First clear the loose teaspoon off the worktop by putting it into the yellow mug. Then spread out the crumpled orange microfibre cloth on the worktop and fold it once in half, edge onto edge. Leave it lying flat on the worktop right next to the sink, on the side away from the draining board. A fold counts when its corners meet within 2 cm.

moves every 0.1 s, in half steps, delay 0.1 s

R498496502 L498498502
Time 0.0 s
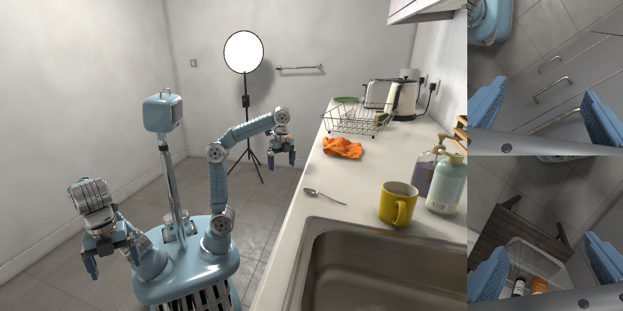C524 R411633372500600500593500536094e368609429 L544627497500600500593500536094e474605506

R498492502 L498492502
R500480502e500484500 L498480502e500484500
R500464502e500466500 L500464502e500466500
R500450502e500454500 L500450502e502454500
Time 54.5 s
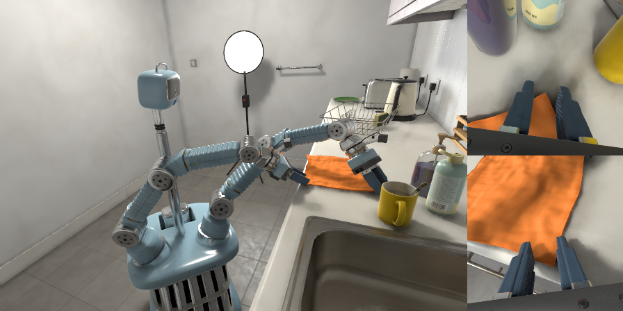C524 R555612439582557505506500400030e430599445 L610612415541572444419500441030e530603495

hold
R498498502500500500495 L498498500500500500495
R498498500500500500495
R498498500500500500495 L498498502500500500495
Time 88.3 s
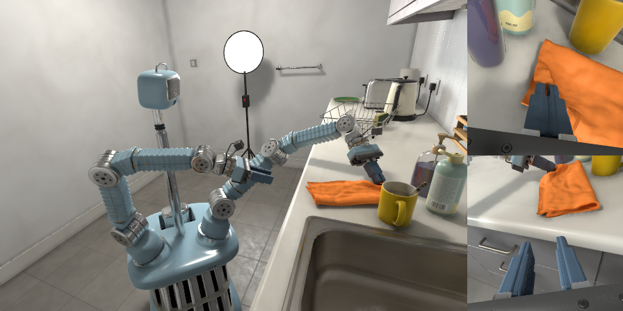C524 R524603431592538504504500400030e389585432 L611609424516557420402500480003e537611504

hold
R512498502500500502497
R530498505
R558500508500500506500e569510517
R580500509500500508500e595516530
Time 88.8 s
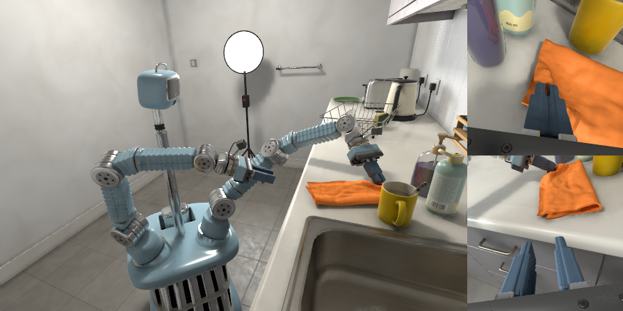C524 R528603432592539504504500400027e396586433 L611609424516557420402500480003e537611504

R594500514500498510500e615526539
R598500512500498510500e621538539
R598500514500498508500e627554537
R594500514498500508500e627570529
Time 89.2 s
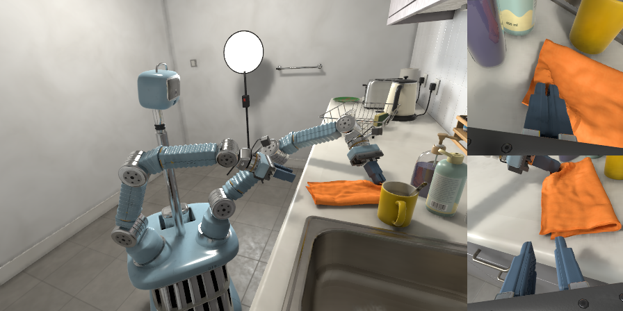C524 R547604434589546505505500400027e420593440 L611609424516557420402500480003e537610504

R570500511498500506500
R544498506500500504500
R520494503
hold
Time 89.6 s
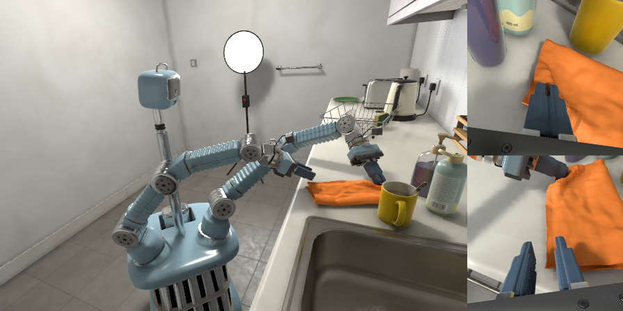C524 R560605436586550505506500400027e434603443 L611609424516557420402500480003e537610504

hold
hold
R498504500
R498512500500500502500
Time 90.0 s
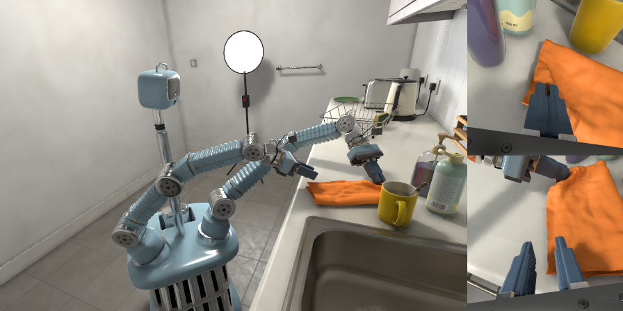C524 R561604436586550505506500400027e436604443 L611609424516557420402500480003e537610504

R498524500500500504500
R496532502500500504500
R496528502
R496518502500500502500
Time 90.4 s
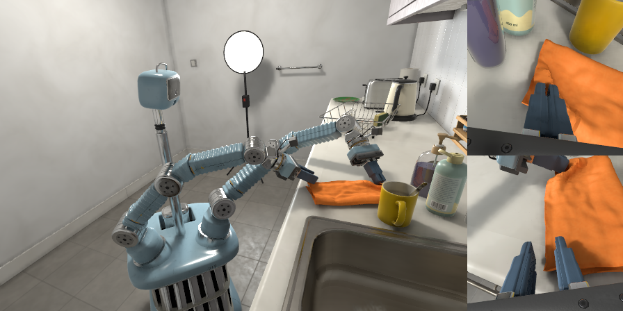C524 R561609436585552505506500400027e435604443 L611609424516557420402500480003e537610504

R498508500
hold
R498502502
R498502502500500502495
hold
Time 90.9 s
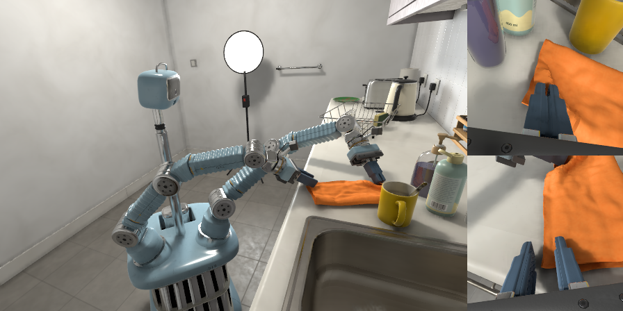C524 R561612436585552505506500400027e434603442 L611609424516557420402500480003e537610504

R498502502500500500495
R498502502500500500500
R498502502500500502495
R498502502500500502500
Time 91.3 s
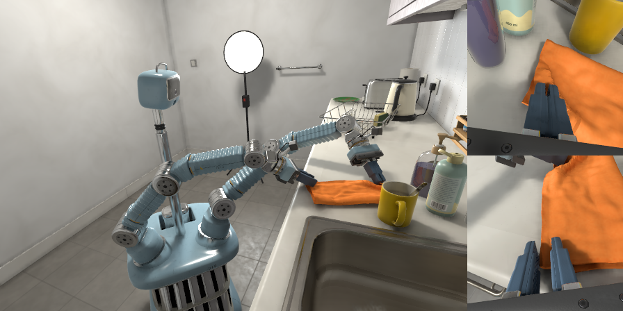C524 R561612435585552505506500400014e434603442 L611609424516557420402500480003e537610504

hold
hold
hold
R498502504500500502496
hold
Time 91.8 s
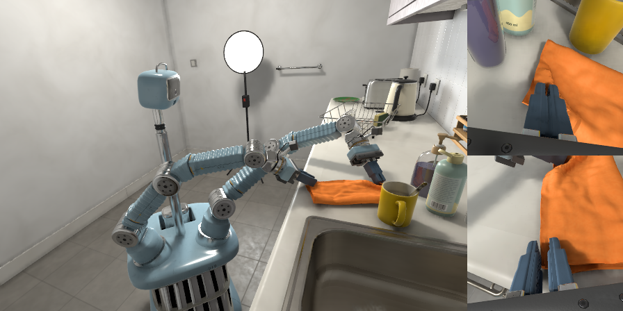C524 R561612435585552504506500400010e434603443 L611609424516557420402500480003e537610504

R498502504500500500497
hold
R498500502502498502497
hold
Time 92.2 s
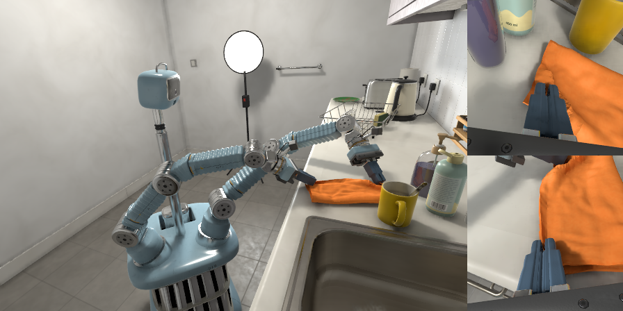C524 R561612436585552504505499400002e434603443 L611609424516557420402500480003e537610504

hold
R496502502500500500500
hold
R496502502500500500505
